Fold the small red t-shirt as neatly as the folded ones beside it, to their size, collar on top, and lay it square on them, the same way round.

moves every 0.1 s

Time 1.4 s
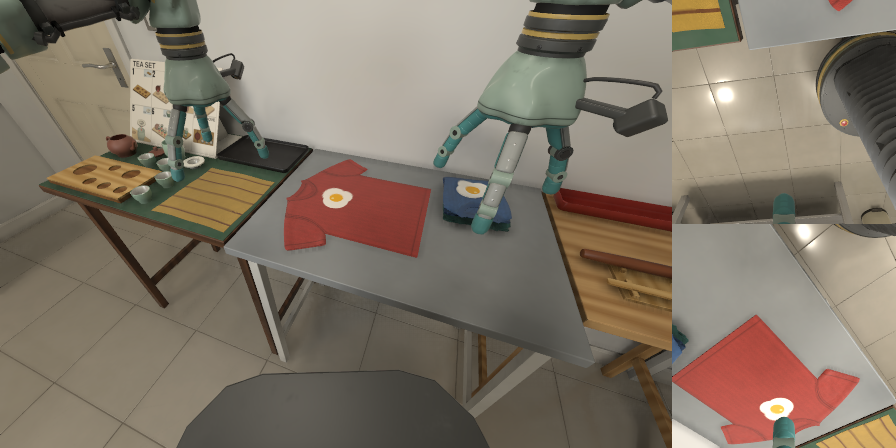C541 R549549326500600500400500497142t500418647i571541647m429541647e608518300 L446556364500600500600500503142t500582647i571459647m429459647e409511305

R500499499 L500499499
B503502497
B510509489
B520517477
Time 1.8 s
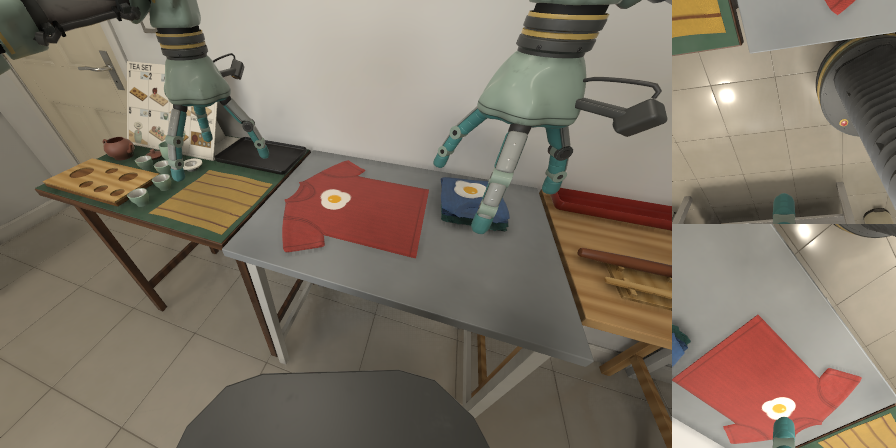C541 R550549327499600500400499498142t500418647i571541647m429541647e608518301 L447556365500600500600500502142t500582647i571459647m429459647e409511306

L497501501 B530526464
B540533455
B547539447
B552542442
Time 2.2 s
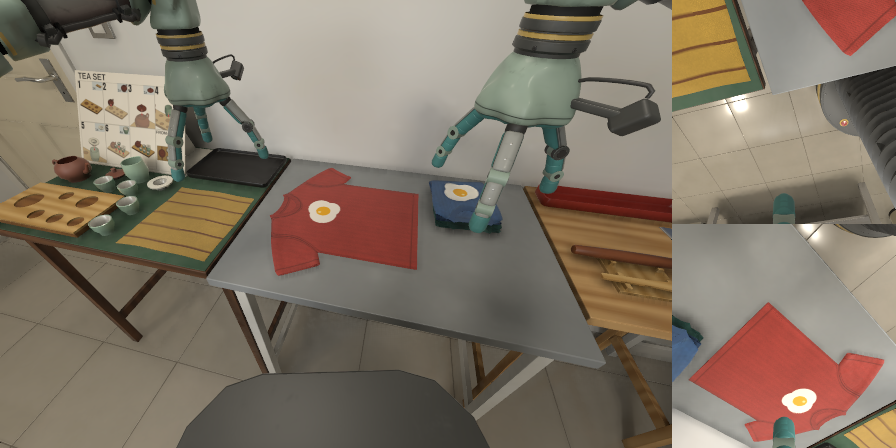C541 R546551324500600500400500500142t500418647i571541647m429541647e605519296 L444559364500600500600500500142t500582647i571459647m429459647e406513302

B553543439
B553542440
B550540443
B545537449
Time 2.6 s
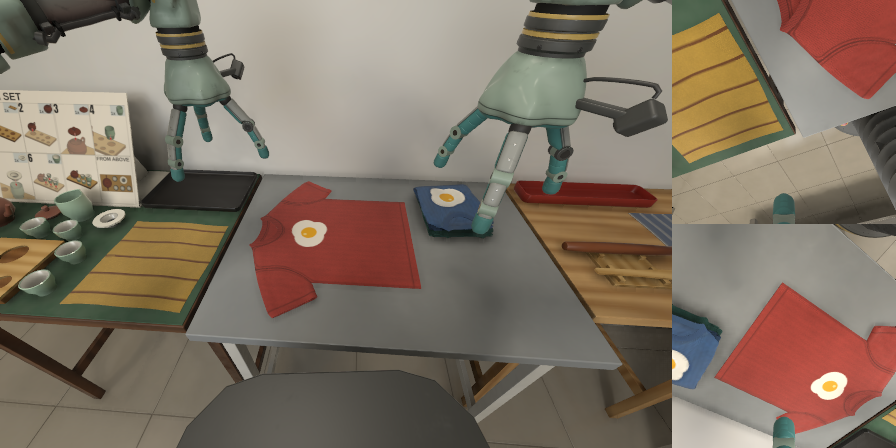C542 R548550325500600500400500499142t500418647i571541647m429541647e607519297 L445558364500600499600500501142t500582647i571459647m429459647e408512302

B538532457
B529524467
B519516478
hold
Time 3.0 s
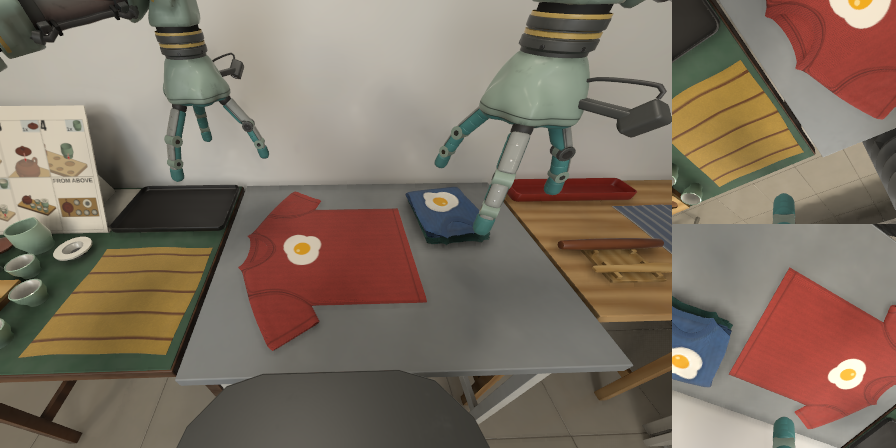C543 R554549323500600500400500497142t500418647i571541647m429541647e614518296 L450557360500600499600500503142t500582647i571459647m429459647e414511300

hold
hold
hold
hold
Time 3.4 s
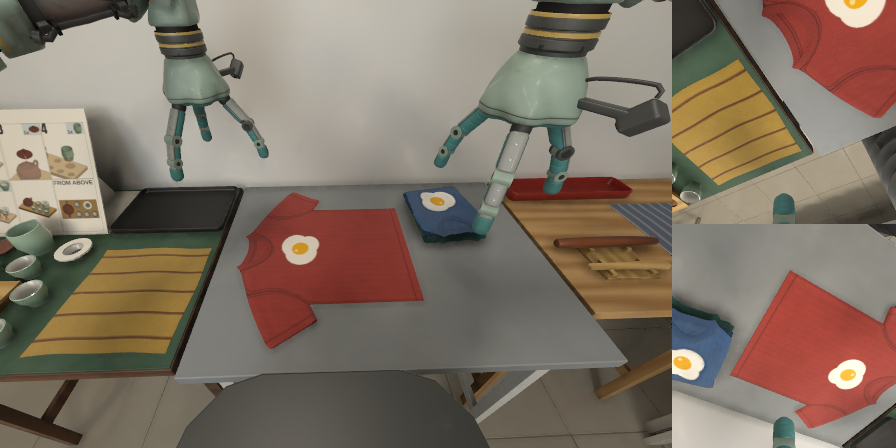C542 R550549325500600500400500497142t500418647i571541647m429541647e608518299 L447556363500600500600500503142t500582647i571459647m429459647e409511304

hold
hold
hold
hold
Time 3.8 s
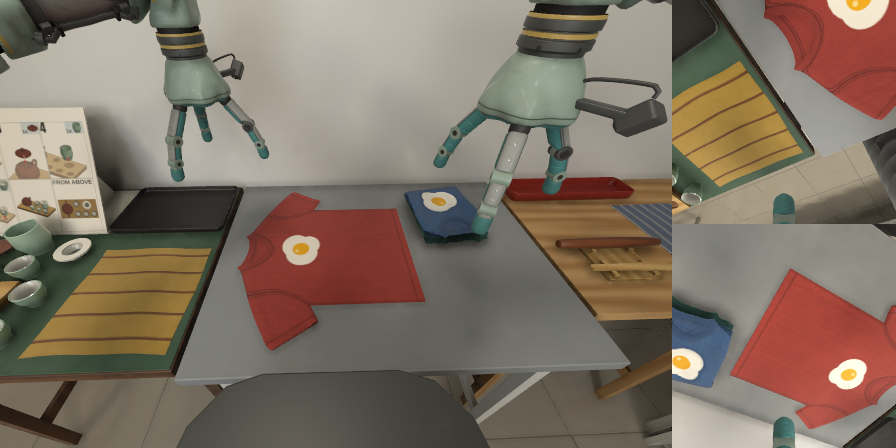C542 R553549323500600500400500496142t500418647i571541647m429541647e612518298 L450557360500600500600500504142t500582647i571459647m429459647e413511301

hold
hold
hold
R496504509500495500500t500503500i498499500m502499500 L501504502500495500500t500498500i499501500m501501500
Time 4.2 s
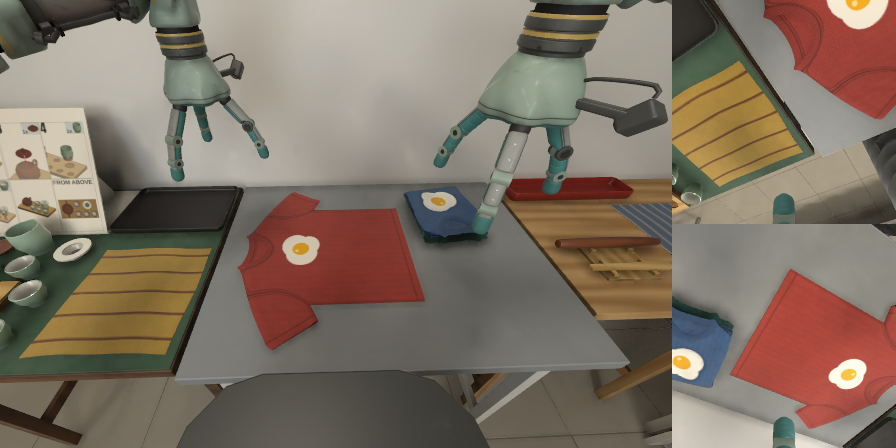C542 R553549324500600500400500496142t500418647i571541647m429541647e612518298 L449557360500600500600500504142t500582647i571459647m429459647e413511301

R493509518500489500500t500505502i493496503m507496503 L503508505500489500500t500494502i492504503m508504503
R490513527500484500500t500503500i498499500m502499500 L505512508500484500500t500497500i497502500m503502500
R489515531500482500500t500504501i495497502m505497502 L505515510500482500500t500496501i494503502m506503502
R489516531500481500500t500513503i483490504m517490504 L505515511500481500500t500487503i483510504m517510504
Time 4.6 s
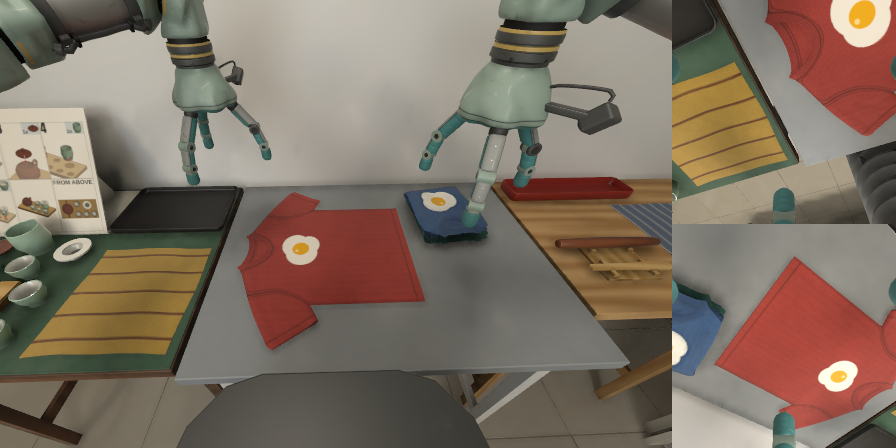C542 R550553332500600499402500481136t500424648i566538648m434538648e609519301 L451561363500600499598500519135t500577648i565462648m435462648e414513303

R489517530501481500500t500503499i499499499m501499499 L505515510501481500500t500497499i498501499m502501499
R490517528501481500500i502501497m498501497 L505515509501481500500
R490517528501482500500t500497497i506504496m494504496 L504515508501482500500t500503497i506497496m494497496
R491517527501482500500t500501499i501501498m499501498 L504516508500482500500t500498499i501500498m499500498
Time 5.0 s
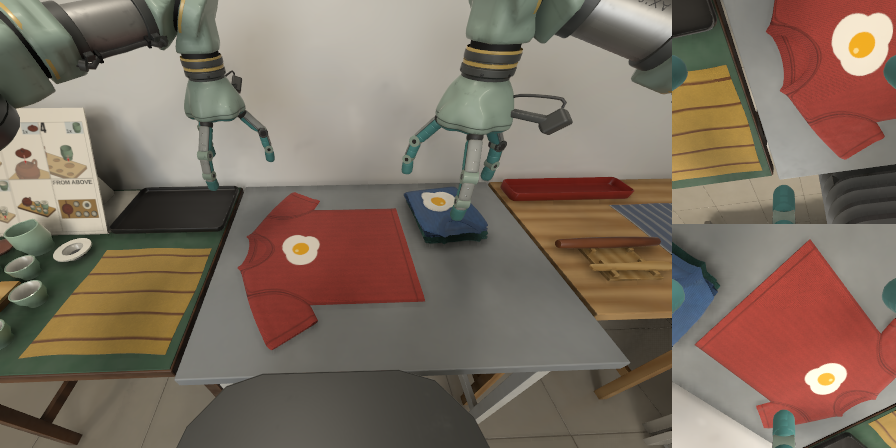C542 R547559340500600500408500462130t500427647i563537647m437537647e605521305 L452566366500600500592500538129t500573647i562464647m438464647e416517306

R491518527500482500500t500505500i497499499m503499499 L504516508500482500500t500495500i498501499m502501499
R491518526500481500500t500507500i496498500m504498500 L504516508500481500500t500493500i496502500m504502500
R491519525500481500500t500505500i496498500m504498500 L505517508500481500500i496502500m504502500
R492519525501481500500i496497500m504497500 L504517507500481500500t500497500i496502500m504502500
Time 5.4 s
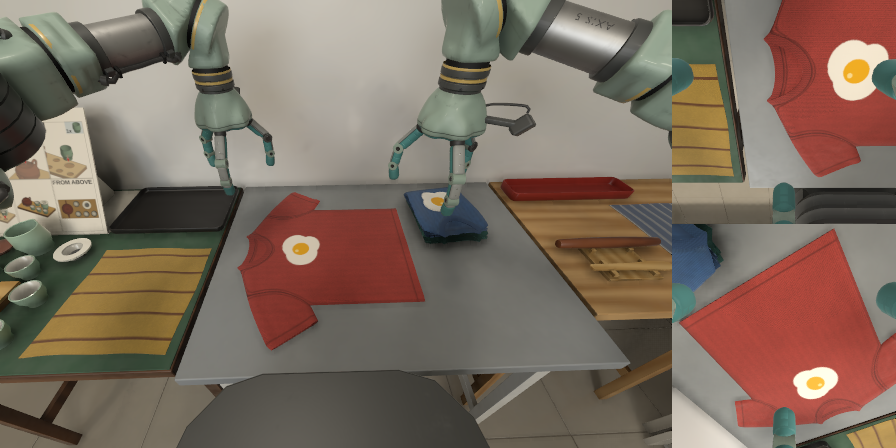C542 R544565349500600499417500444120t500434647i559534647m441534647e600523308 L454571369500600500583500556118t500566647i558466647m442466647e418520308

R492519524501482500500t500505500i496497500m504497500 L504517507500482500500t500495500i496502500m504502500
R493519524501482500500t500506500i496497500m504497500 L504517507501482500500t500499500i496502500m504502500
R493519523501482500500i496498500m504498500 L504517507501482500500t500495500i496502500m504502500
R494519522501481500500t500503500i496498500m504498500 L504518506500481500500t500499500i496503500m504503500
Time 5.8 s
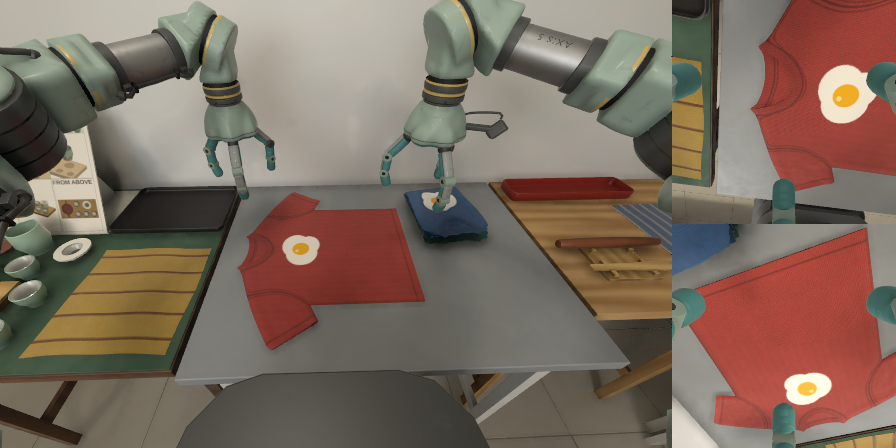C542 R542571357500600500430500429108t500439647i554531647m446531647e595525312 L455577372500600500571500571109t500562647i554469647m446469647e419524310

R494519521500481500500t500504500i496498500m504498500 L504517505500481500500t500494500i496503500m504503500
R494520520500481500500t500506500i496498500m504498500 L503518505500481500500t500493500i496503500m504503500
R494520520500482500500t500505500i496497500m504497500 L503517505501482500500t500494500i496502500m504502500
R494521519501482500500t500501500i496497500m504497500 L503518505501482500500t500494500i496502500m504502500
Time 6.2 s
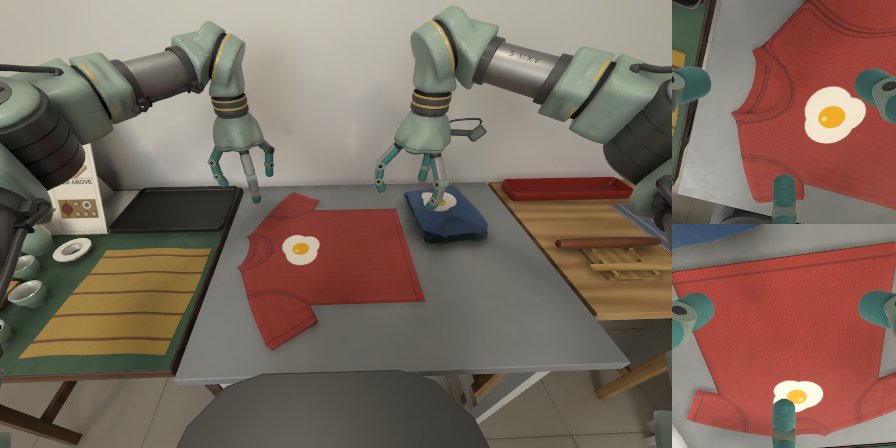C542 R540577363500600499445500416098t500445647i550529647m450529647e591528314 L456582374500600500555500584097t500556647i550472647m450472647e421528312

R495521518501482500500t500503500i496497500m504497500 L503518504500482500500i496502500m504502500
R496521517501482500500t500506500i495498500m505498500 L503518504500481500500t500494500i496502500m504502500
R496521517500481500500t500505500i495498500m505498500 L503518504500481500500t500496500i496502500m504502500
R496521516500481500500t500507500i495498500m505498500 L503518504500481500500t500494500i496502500m504502500
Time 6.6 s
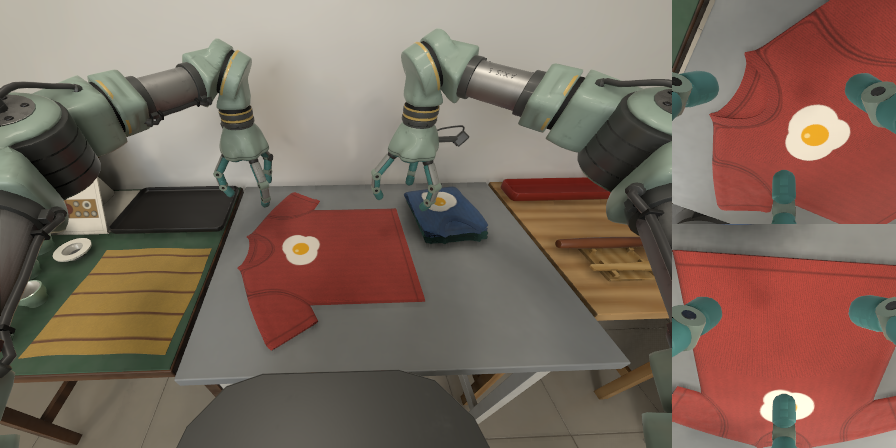C542 R539584369500600500463500407087t500449647i545526647m455526647e587532317 L457588376500600500537500593087t500550647i545474647m455474647e422533314

R496521516500481500500t500503500i496497500m504497500 L503518503500482500500i496503500m504503500
R497521515501482500500t500504500i496497500m504497500 L502519503500482500500t500496500i496503500m504503500
R497522515501482500500t500505500i496497500m504497500 L502518502501482500500t500495500i496503500m504503500
R497521514501482500500i496498500m504498500 L502519502501481500500t500495500i496502500m504502500
